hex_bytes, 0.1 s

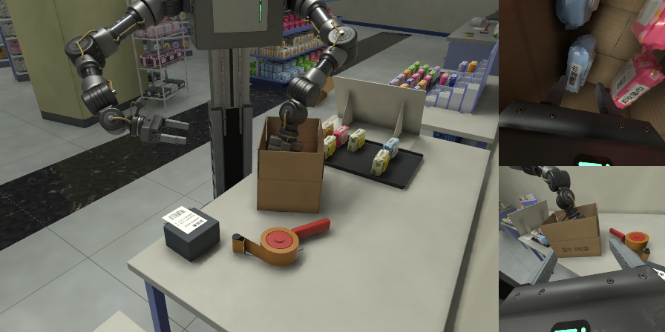R -205 447 994, 97 21 8, 8 0 -100, 99. L 101 609 1019, -22 93 -29, 97 19 -13, 53. Base. Camera 1494, 0 49 87, 100 0 0

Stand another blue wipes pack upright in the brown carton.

8008008008008008001AB7D78196FA80080080084A800800800
